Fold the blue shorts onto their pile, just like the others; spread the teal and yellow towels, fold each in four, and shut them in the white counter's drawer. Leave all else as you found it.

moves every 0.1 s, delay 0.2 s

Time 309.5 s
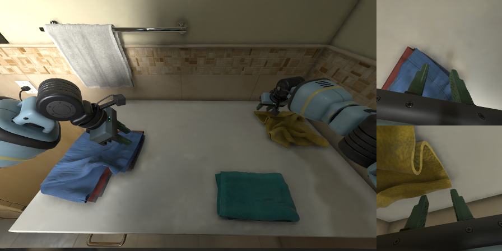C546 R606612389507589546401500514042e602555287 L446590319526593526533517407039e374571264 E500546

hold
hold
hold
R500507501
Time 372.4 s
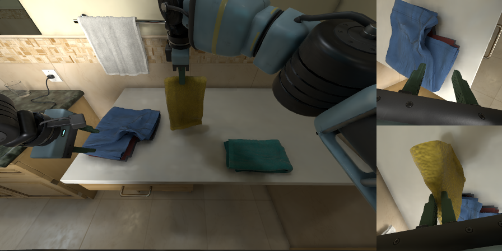C546 R495557360500597524500524403009e547520292 L425582309509588547499547412049e359557243 E500546

hold
hold
hold
hold
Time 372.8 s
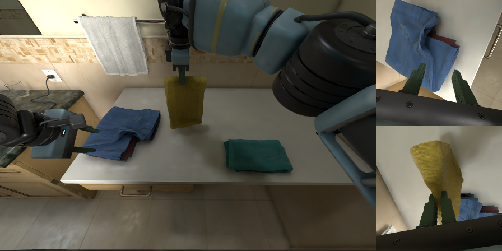C546 R495557360500597524500524403009e547520292 L425582309509588547499547412049e359557243 E500546

hold
hold
hold
hold
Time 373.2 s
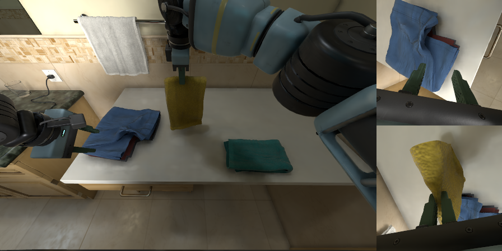C546 R495557360500597524500524403009e547520292 L425582309509588547499547412049e359557243 E500546

hold
hold
R499505499
R498511497
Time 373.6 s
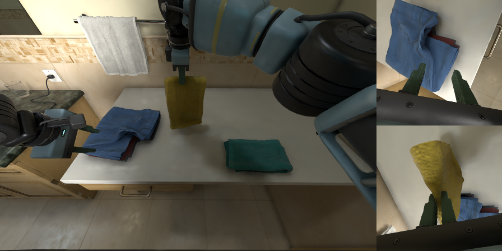C546 R495557360500597524500524403009e547520292 L425582309509588547499547412049e359557243 E500546

R498516493
R499517489501501500500
R500516483
R500513478
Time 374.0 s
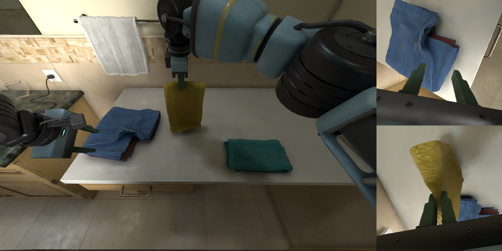C546 R494563357500597524500524403009e552522294 L425582309509588547499547412049e359557243 E500546

R500512476501500501500
R501511475
R501510476501501500500
R500509476502501500500
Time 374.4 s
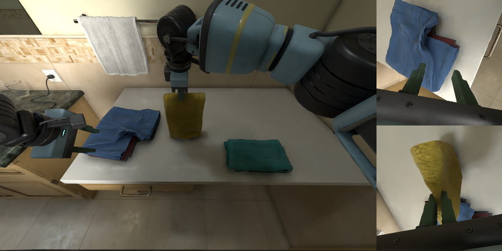C546 R494569347500597526500526403009e561523295 L425582309509588547499547412049e359557243 E500546

R500508477
R500508477501500500500
R500510477501500500500
R500511477502500500500
